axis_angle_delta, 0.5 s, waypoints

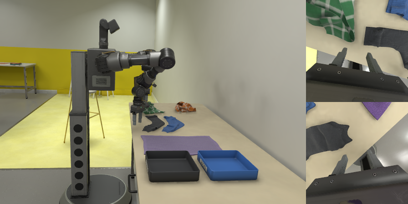R 287 -216 880, 0 0 -100, -59 -81 0, 60. L 379 153 937, 0 0 -100, 13 -99 0, 60. Base. Camera 139 -1819 1385, 15 96 -22, 99 -14 5

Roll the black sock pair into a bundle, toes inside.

right position: 6.2 0.3 -1.5; rotation: 0.75 -0.66 0.01 1.8; gripper: 4.7
left position: -0.1 0.0 0.1; rotation: -0.15 -0.99 0.02 0.1
base: 0.0 0.0 0.0
